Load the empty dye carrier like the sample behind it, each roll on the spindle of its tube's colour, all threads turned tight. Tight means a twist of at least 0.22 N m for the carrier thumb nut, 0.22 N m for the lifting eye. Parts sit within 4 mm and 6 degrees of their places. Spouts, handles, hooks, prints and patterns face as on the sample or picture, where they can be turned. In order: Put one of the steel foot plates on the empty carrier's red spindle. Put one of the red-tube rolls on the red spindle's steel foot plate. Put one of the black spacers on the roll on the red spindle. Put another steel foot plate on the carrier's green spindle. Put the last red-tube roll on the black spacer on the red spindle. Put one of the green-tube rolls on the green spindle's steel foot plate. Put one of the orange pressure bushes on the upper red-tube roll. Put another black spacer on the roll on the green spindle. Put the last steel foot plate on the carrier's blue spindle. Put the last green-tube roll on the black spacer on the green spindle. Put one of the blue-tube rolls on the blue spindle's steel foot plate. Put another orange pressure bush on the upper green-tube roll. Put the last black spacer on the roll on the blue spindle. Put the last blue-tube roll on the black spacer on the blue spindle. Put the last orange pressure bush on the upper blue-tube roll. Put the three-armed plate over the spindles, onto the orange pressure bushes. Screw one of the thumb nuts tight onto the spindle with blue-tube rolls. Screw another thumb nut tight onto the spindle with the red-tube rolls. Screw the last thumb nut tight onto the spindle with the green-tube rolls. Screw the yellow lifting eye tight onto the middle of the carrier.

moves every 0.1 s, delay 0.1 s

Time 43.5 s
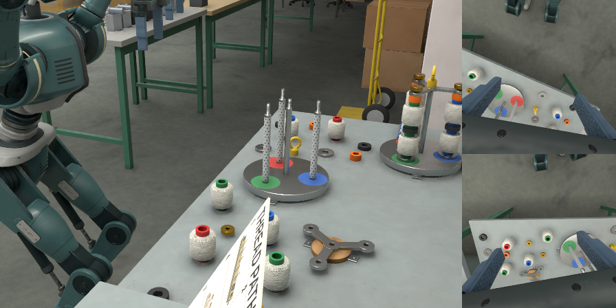C524 R455566553499600500516500599110e389529521 L461564633500600500515500599110e418523694

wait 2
R501503500501501500500
R503507499503504499500
R505512498505506499500e502511487
R506516498508508499500e504517482
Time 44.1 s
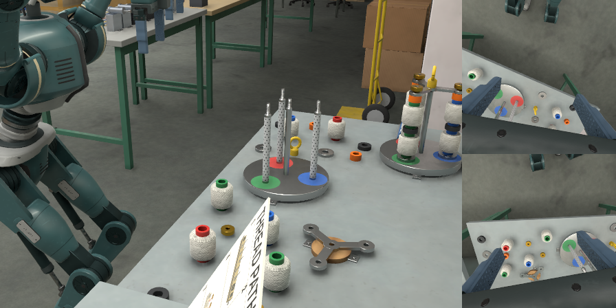C524 R456569552501600504521496598110e389531519 L460564633500600500515500599110e418523694

R507520498510511499500e503520479
R508523498511514498500e501524477
R508525498513516498500e499528474
R507527497515519499500e497533472
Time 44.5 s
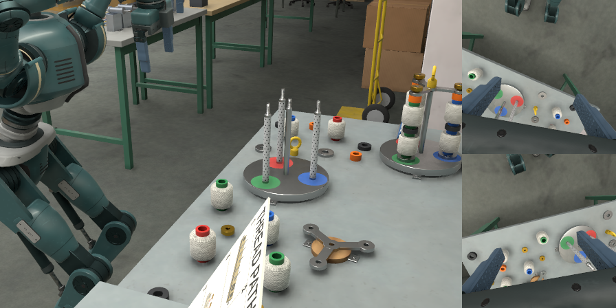C524 R459579552505598520539479590110e390541509 L461564633500600500515500599110e418523694

R507527495517523500500e493537471
R506527494519526500500e488540471
R505526492520528501500e483542472
R503523489521529502500e478543475
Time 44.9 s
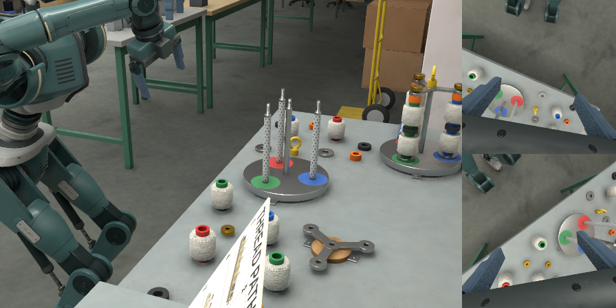C524 R462591549517589542569459560110e385558496 L461564633500600500515500599110e418523694

R501521486522532503500e470543477
R499519482523534503500e466542481
R497516478523534504500e460539485
R494514474523535504500e456534490
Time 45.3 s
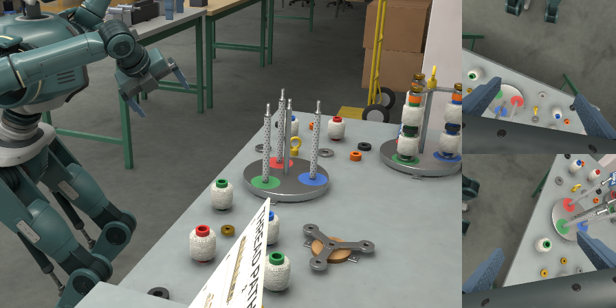C524 R461599541539573556587451503110e370577488 L460564633500600500515500599110e418523694

R491511471523535504500e452528494
R488508468522535504500
R485505467521534504500
R482503467519532503500e449511508 Le500500500
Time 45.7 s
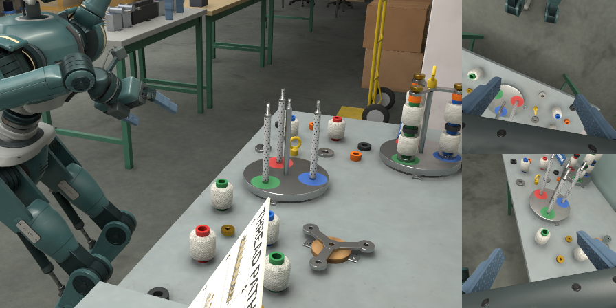C524 R456603528564558550575465444110e348588487 L460564633500600500515500599110e418523694

R480501468518530502500e450503511
R479498470516527501500e455497514
R479495473514525500500e458494516 Le500499501
R479495477512522499500e463490517 Le500501500
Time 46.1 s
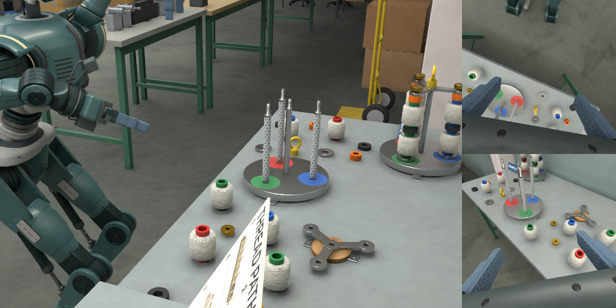C524 R447602514582549531544484411110e328587494 L460564633500600500515500599110e419522694

R480494482510519499500e468488518
R483493485508516499500e474488516
R485493489507513499500e479488515
R487494491505510499500
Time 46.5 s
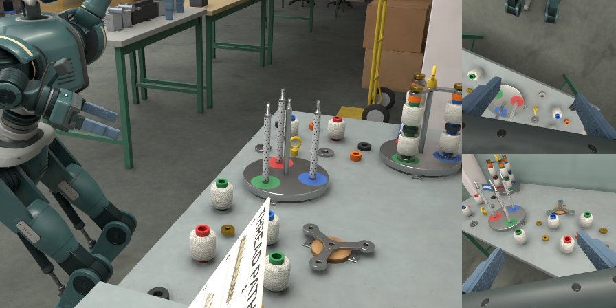C524 R439599508588544516520496402110e315582501 L461564633500600500515500599110e418523694

R490496494504508499500
R494496496503506499500
R497498498
hold
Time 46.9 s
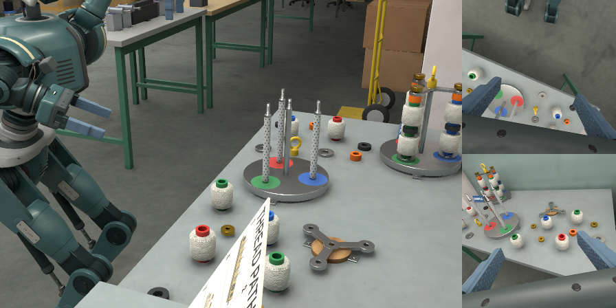C524 R436598506590542510511500401110e311579504 L460564633500600500515500599110e418523694

hold
hold
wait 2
L502502501498498500500
L504505502497496501500
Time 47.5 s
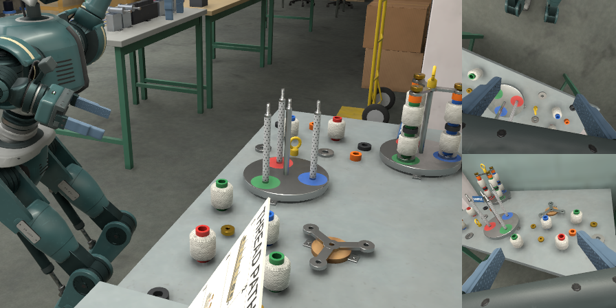C524 R436598506590542510511500401110e311580504 L461564633500600499514501599110e419524694

L505508503495495502500e509507512
L507510503493493502500e512511518
L509512504491491502500e511514521
L509515505490489503500e511519523
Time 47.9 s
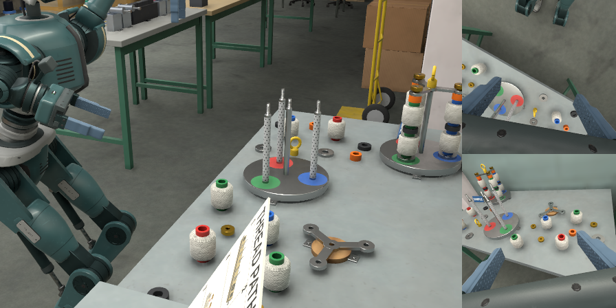C524 R436598506590542510511500401110e311579504 L464569635498599489503511599110e423528701

L511517506488486504500e512523527
L512518507487484504500e511527530
L513518509486482505500e509531532
L513519510484480507500e506534534
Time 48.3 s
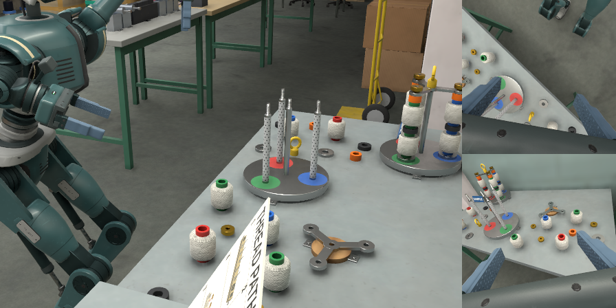C524 R436598506590542510511500401110e311579504 L469576638496595469479529593110e427540714

L513520512483477508500e503537536
L513520515483475508500e498540537
L514519519483474509500e492542537
L513519522482473510500e486543536
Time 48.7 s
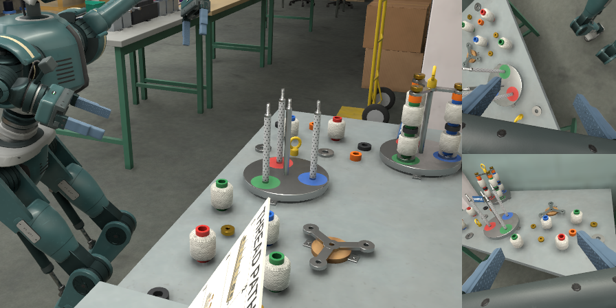C524 R436598506590542510511500401110e311579504 L475585644501584445443546569110e427557730

L512519525482470511500e480543535
L511517529482469511500e474540532
L510516533482469511500e467538530
L508516536483469511500e463535526
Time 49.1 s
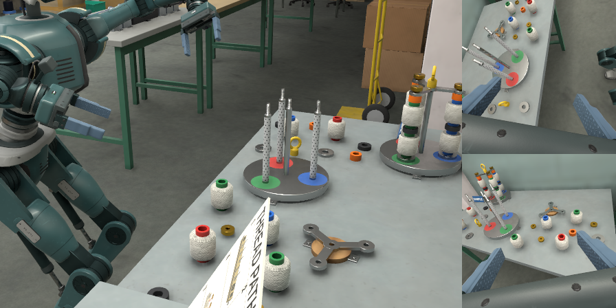C524 R436598506590542510511500401110e311579504 L480593657518567428414546521110e415575744

L506515539484469511500e459528522
L503513541484469511500e454522519
R499500500 L499511542485470510500
L496509543486471508500
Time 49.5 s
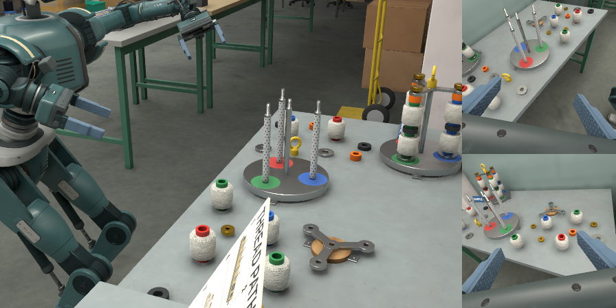C524 R436598506590542510511500401110e311579504 L481598674543554428410530469110e395586753

Re500500501 L494507542487473507500e450508507
L492505540489475506500e452500504
L490503538490476505500e455496501
Re500500500 L488500534491478503500e457494497
